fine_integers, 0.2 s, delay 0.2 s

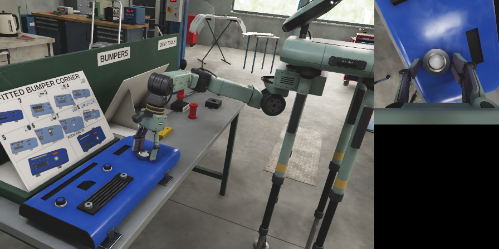R 560 574 97, 8 21 -98, 94 -34 1, 71. Base. Camera 93 1377 626, 34 -85 -41, -91 -40 9
55966,57411,9731,-24583,-17303,-2807,7109,0,0,0

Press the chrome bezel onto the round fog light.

56124,57688,11125,-25434,-17885,-776,7107,9,-1,-1
